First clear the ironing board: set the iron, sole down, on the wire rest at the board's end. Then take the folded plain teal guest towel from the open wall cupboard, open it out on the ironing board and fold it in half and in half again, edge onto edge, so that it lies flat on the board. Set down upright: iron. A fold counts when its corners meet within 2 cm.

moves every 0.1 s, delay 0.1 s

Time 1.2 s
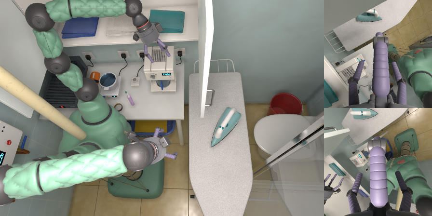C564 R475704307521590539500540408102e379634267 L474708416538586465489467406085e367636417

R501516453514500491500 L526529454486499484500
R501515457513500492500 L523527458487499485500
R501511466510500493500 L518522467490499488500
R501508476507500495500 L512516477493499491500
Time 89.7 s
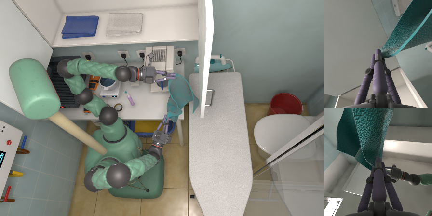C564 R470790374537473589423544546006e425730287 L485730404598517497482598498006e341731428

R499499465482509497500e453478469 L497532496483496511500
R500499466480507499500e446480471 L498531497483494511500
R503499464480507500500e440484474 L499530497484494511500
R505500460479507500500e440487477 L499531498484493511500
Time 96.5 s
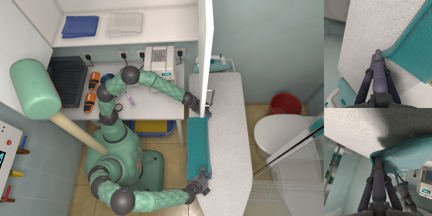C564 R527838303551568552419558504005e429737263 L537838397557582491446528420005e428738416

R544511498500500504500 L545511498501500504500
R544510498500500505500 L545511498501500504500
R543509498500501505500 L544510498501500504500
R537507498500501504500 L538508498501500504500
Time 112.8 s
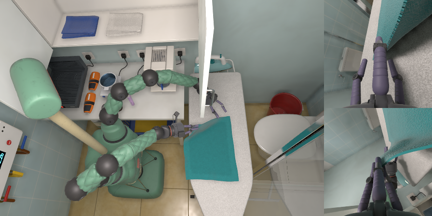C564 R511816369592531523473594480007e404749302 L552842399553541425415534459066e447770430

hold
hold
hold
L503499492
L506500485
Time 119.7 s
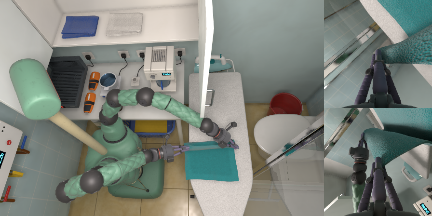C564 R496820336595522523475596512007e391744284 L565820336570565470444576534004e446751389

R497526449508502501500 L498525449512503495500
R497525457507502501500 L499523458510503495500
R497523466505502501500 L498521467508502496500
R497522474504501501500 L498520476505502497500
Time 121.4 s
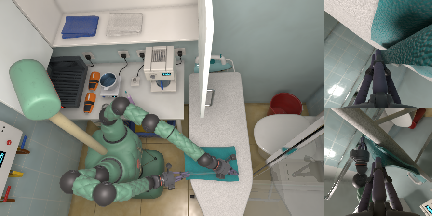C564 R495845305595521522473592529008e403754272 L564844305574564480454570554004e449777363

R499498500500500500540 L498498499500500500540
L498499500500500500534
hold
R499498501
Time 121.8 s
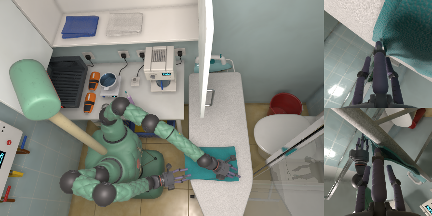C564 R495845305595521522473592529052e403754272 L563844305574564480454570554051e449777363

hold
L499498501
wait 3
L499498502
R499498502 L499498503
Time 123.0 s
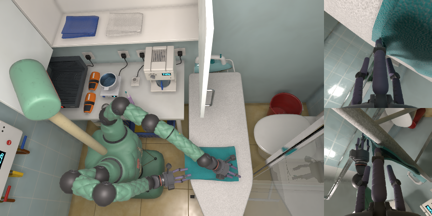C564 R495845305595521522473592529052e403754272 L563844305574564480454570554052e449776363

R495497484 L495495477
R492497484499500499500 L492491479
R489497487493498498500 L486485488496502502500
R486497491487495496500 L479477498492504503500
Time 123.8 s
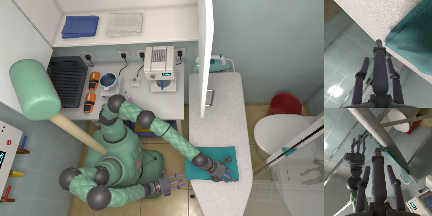C564 R487844297594521526477597506052e396752268 L551833299569565467453574547052e442761370

R490501499482492494500 L464486521489501506500
R493501500482492494500 L465489522490500506500
R494502501481491494500 L462492525490499506500
R495501502481491494500 L458494527490498506500
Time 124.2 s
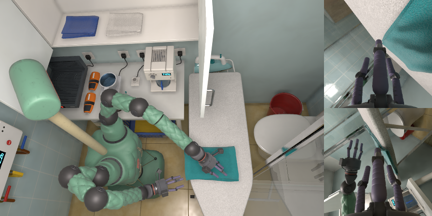C564 R484845296593520530484597484052e395752267 L541828306564564458449577539052e437753378

R496502502481491494500 L455496530489498506500
R497502502481491494500e503501496 L454497531489498506500
R497502502481491494500 L454499531489497506500
R497502501481491493500 L455501531488495506500
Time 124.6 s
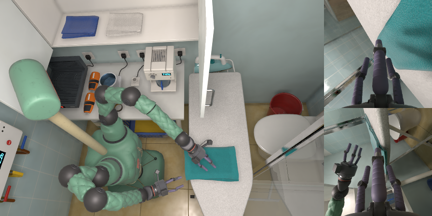C564 R483846297591522536496590457052e395753266 L524827317561562451442577526052e425741392

R497503502481491493500 L455503530487493506500
R498503502482491492500 L455505531486491506500e472489525
R499503503482490492500 L455507531486490506500e471492523
R499503502482490492500 L456509531485489506500e473495521
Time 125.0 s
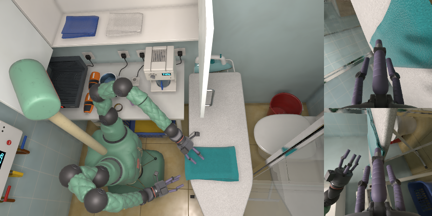C564 R482848297588523541508579440052e395753265 L510828327561559447436576511052e417737399

R499502502482491493500 L459510530485488505500e474496519
R499502502482491493500e504501497 L462511528485489505500
R499502503483491493500e507500495 L466514526486490504500
R499503503484492493500 L471517524486491503500
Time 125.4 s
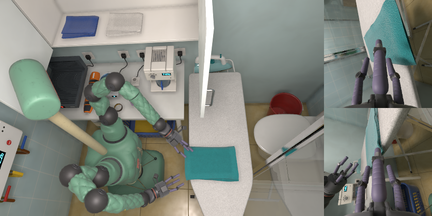C564 R482849298585524546522562425052e395754265 L495831337565552445432572487052e408735406

R499503503487493493500 L475522521485493501500
R498503504489495494500 L479527520485495498500
R498503504491495494500 L484532517484497496500
R498502504491495494500 L489534514484497495500
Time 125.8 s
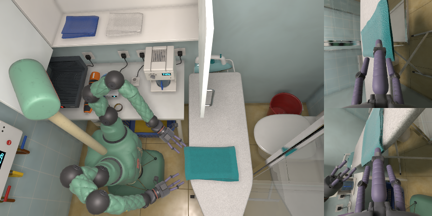C564 R482851299583526549534546418052e396755264 L486839345569543442432566468052e408739410

R498502504492496495500 L493531511485497496500
R498502504493497496500e506502497 L495525509488498496500
L496515506492498497500
R499499501498499499500
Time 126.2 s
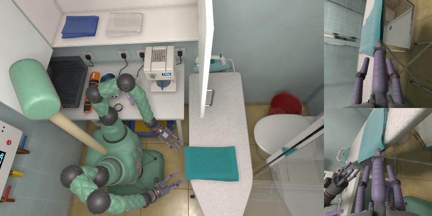C564 R481852301582526551541535416052e397756264 L483851350573528438437563454052e419752414

hold
L499498500500500500500
R499499500
R499499500
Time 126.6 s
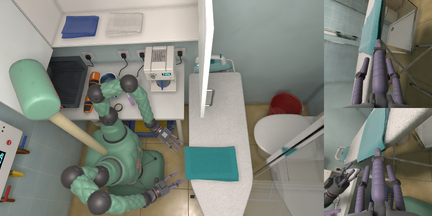C564 R481852301582526551542533416052e398756263 L483853351574525438438562451052e421756415

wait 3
L500499499
R499499499
hold
hold
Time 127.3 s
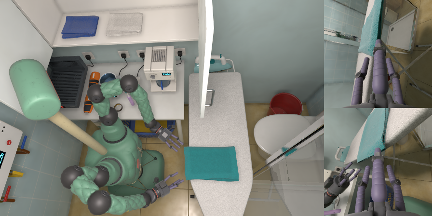C564 R481852301582526551542533416052e398756263 L483853350574526438438562452052e421756414

hold
R506497502500500500520 L506498498500500500520
R513497502 L513497495
R518496503 L518497493
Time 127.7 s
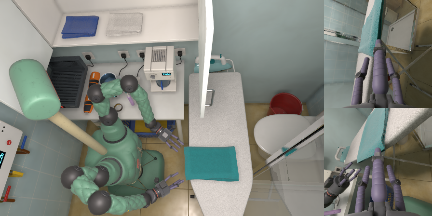C564 R483852301582526551542533416052e398756263 L484853350574525438438562452052e421756414

R518497503 L519497493
R517496503 L518496493
R516496503 L516496494
R514494505 L513496493
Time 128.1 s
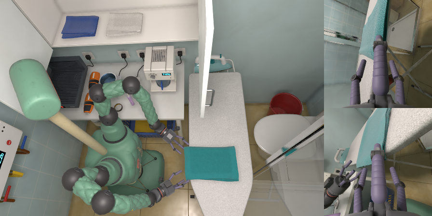C564 R489852302582526551542533416072e401757264 L491852347574526438438562452072e424756412

R512493505 L511494493
R507495504 L507495495
hold
L500498500
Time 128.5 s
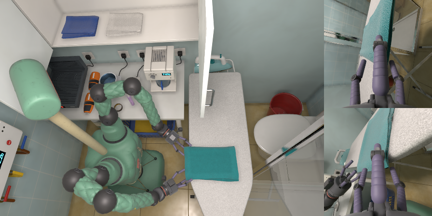C564 R494850303582526551542533416072e403757265 L495851345574526438438562452072e426756410

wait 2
R500498502500500500460 L499498500500500500460
R500498503500500500460 L499499500500500500460
R500498503500500500460 L499499500500500500460
R500499502 L499499501500500500460
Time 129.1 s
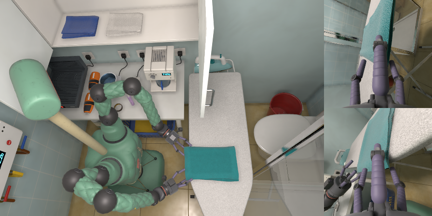C564 R494850304582526551542533416072e404757265 L495851345574526438438562452070e426756410

L499498501500500500460
R499499501500500500460 L499498500500500500461
R499498500500500500460 L499498500
R499498500500500500469
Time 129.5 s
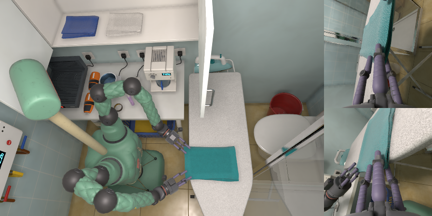C564 R494850304582526551542533416031e404757265 L495851345574526438438562452032e425756410

hold
hold
hold
hold
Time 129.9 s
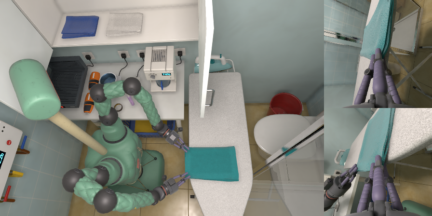C564 R494850304582526551542533416010e404757265 L495850345574525438438562451010e425756410

hold
hold
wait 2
R504488499500500502500 L503490501501500503500
R509476499500500506500 L508478501501500506500
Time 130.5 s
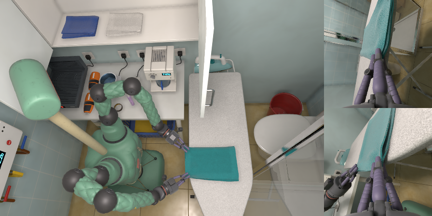C564 R494850304582526551542534416009e404756265 L495850345574525438438562451010e425755410

R514463498500500509500 L514464501501500509500
R517456498500500511500 L518456502501500511500
R522454498500500512500 L523454502501500513500
R527456497501500513500 L527456501501500514500
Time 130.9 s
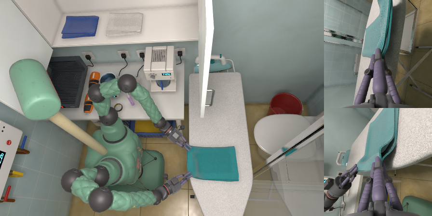C564 R499840304579533552539537416009e401748266 L500840345571533438433556452010e420746410

R533460497501500515500 L534460501501500515500
R539464496501500516500 L539464501501500516500
R541471496500501516500 L541472501501500516500
R541478496500501515500 L540479501501500515500
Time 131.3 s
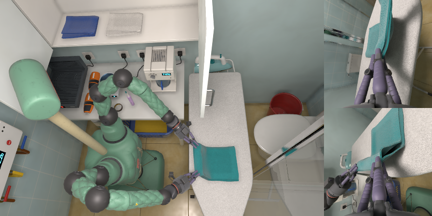C564 R512825303570548553531546417009e406735265 L513825344563547438422541453010e421733410

R539485496500501514500 L539486501501500514500
R540490496500500513500 L539491502501499513500
R542496496500501512500 L541497502501499513500
R544503496500501512500 L543504502501499512500
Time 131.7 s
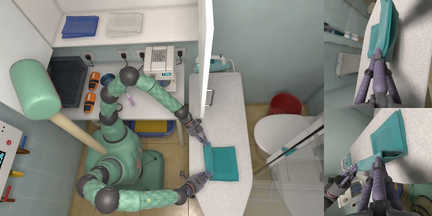C564 R524820302562558553524550417009e416733264 L526820344555556438417529453010e430731409

R546509495500501512500 L544511502501500512500
R543514495500501512500 L540517503501500512500
R538518495500501512500 L536520503501499512500
R530519496500501510500 L528522503502499511500
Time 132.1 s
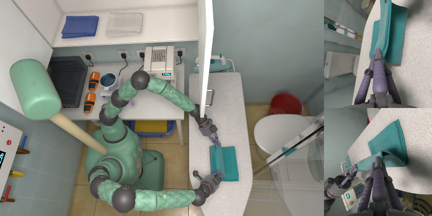C564 R543824301552567553515554417009e435743266 L543824343544565438413515453010e446740405

R524520496500501509500 L523522503502499510500
R519521496500500508500 L518523504501500509500
R517523496500500508500 L515524504501500508500
R515523496499500508500 L513525503501500508500
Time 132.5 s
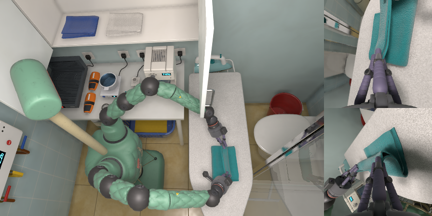C564 R551831301544572554509556418009e444750268 L551831343538570439412506453010e453748402

R512521496499501507500 L511523503501500507500
R507513496499501505500 L507515504501500505500
L502507504
hold
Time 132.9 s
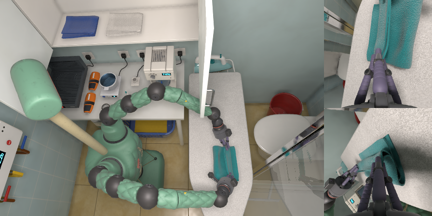C564 R556840301538575554504557418009e451760269 L556840343531573440412499453010e459757400

hold
R500498497
R499497497 L499499503
R493488498500500497500 L493490503500500498500
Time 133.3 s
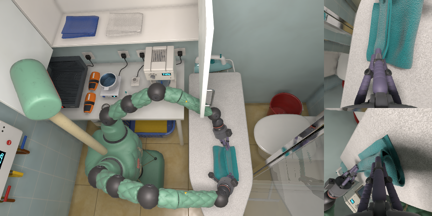C564 R556840301538575554504557418009e451760270 L556840343532573440412499453010e459757399

R485476499499500493500 L486478502500500494500
R475465500499500490500 L476466501500500490500
R467460501499500488500 L469461500500501488500
R459462502499500486500 L461464500500501487500
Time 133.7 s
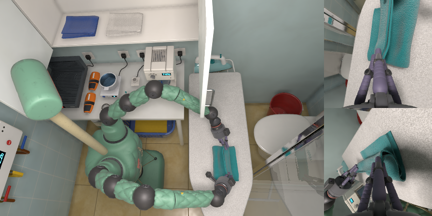C564 R552834301543573553507556418009e445752268 L553834343536571439412505452010e455750401

R453468503499500485500 L455469501500501486500
R451477503499500486500 L451478502500500486500
R451485502499500488500 L452485503499500487500
R455492502500500489500 L455494503499500488500
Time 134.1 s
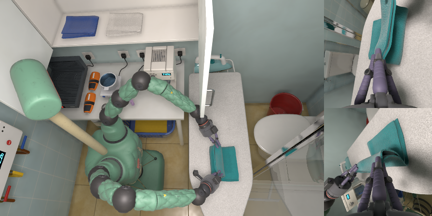C564 R536822302555565552517553417009e428737265 L538822343548563439414519453010e440735406

R460499502500499489500e465496499 L460500503500501489500
R464504501499499488500e467503501 L463505503500501489500
R465507501499500488500e470506502 L465507502500500488500
R461513502499500486500 L462513502499500486500e472512503
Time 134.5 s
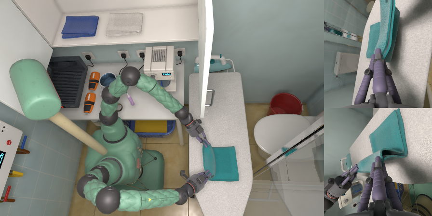C564 R522822303564557552524550417009e414733265 L523822344556556438417530453009e429731409

R458519502499500485500 L459519502499500484500
R458526502499500484500 L458527502500500484500
R462530501499500484500 L461532502500500484500
R468536501499500485500 L468537502500500485500
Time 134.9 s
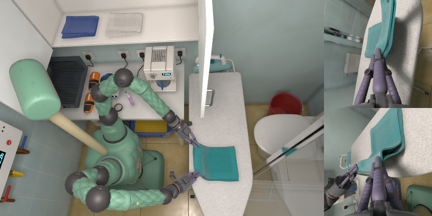C564 R505830304574543552533543416009e401740266 L507830344566543438425546452009e418738410

R473538501499500485500 L474539502500500485500
R478537501499500486500 L479537501500500486500
R481533500499500487500 L481534501500500487500
R483525500499500491500 L483526500499500491500
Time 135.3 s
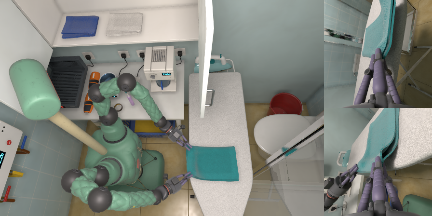C564 R497842304580532551539537416009e402749266 L499842345572532438433557452009e422747410

R484518500 L484518500
R489509501 L488509501500500498500
R493503501
hold
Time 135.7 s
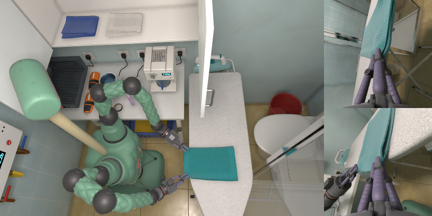C564 R492850304582526551542533416009e403756264 L494850345574526438438562451010e425755410

R499499500
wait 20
R499498500500500499540
R499498500500500499540
R499499500500500500540
R499499500500499500540
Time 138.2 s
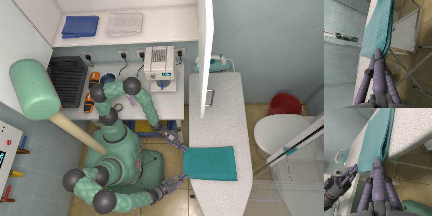C564 R491850304582526551542533416009e404756264 L493851345574525438438562452010e425755410

R499498500500499500540
R499498500500500499540
R499498500500500499540
R499499501500500500523
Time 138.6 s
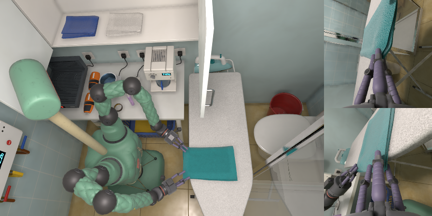C564 R491850304582526552543533416049e404756264 L493851345574525438438562452010e425755410

hold
hold
hold
hold
R490498492
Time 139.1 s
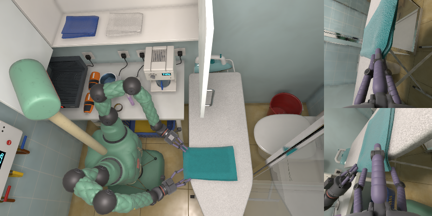C564 R491850304582526552543533416072e404756264 L493851345574525438438562452010e425755410

R482497484
R479491477
R483483478500500501500
R498468482500500503500
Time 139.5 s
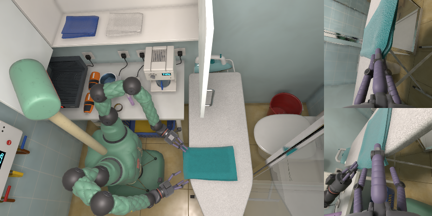C564 R486849298582526551542533416072e399753262 L493851345574525438438562452010e425755410

R514457488499499505500
R534459496499499507500e496474507
R548470502499499509500e512486505
R558484508499500509500
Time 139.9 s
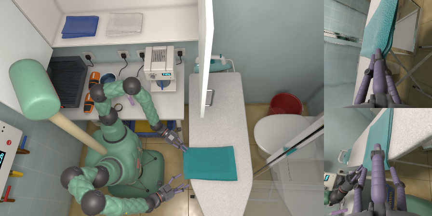C564 R493836294579532552541536416072e396743264 L493850345574525438438562452010e425755410

R562492511498500509500
R562497513498500509500
R563497513498500509500
R563498513498500508500
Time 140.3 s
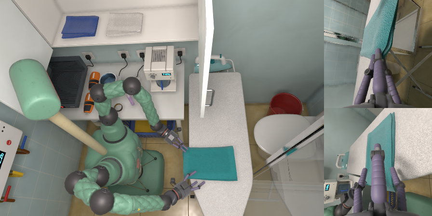C564 R515833298575542552537539415072e411744264 L493851345574525438438562452010e425755410

R563498514498500508500
R562499514498500508500
R560499513498500508500
R555501511499500507500
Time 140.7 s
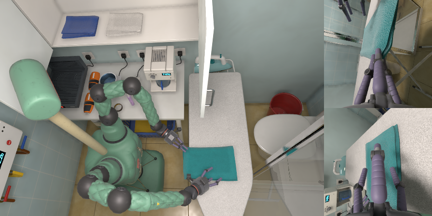C564 R535833302570550551533540415072e425746265 L493851345574525438438562452009e425755410

R548504509499501505500
R541509508499501503500
R536512507
R527513505
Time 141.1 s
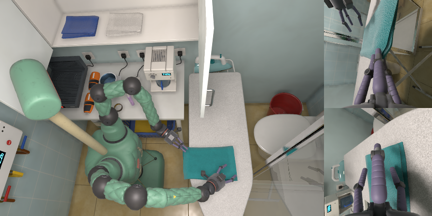C564 R554835305566556550530541414072e441752269 L493851345574525438438562452009e425755410

R518511503
R509510501
R503509501
R500506501
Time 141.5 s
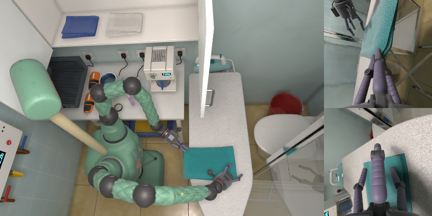C564 R562839307566556550530541414072e447758271 L493851345574525438438562452010e425755410

hold
hold
hold
R503499499
